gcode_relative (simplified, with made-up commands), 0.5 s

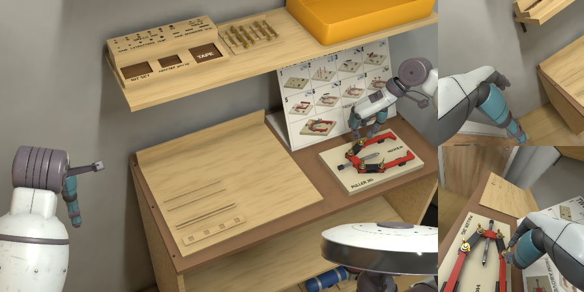R 714 -402 84, 1 -1 -100, 33 94 -1, 6, tips 22 39 153, 24 77 155, 8 54 93. L 643 495 318, 0 0 -100, -100 0 0, 119, tips 22 14 152, 30 -130 154, 6 -130 154. Base. Camera -136 444 1195, 64 -26 -72, -40 -92 -2

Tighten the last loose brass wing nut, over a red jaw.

T1 G91 G1 X0.0 Y0.2 Z-1.7 A0.6 B0.0 C55.0 S5.6
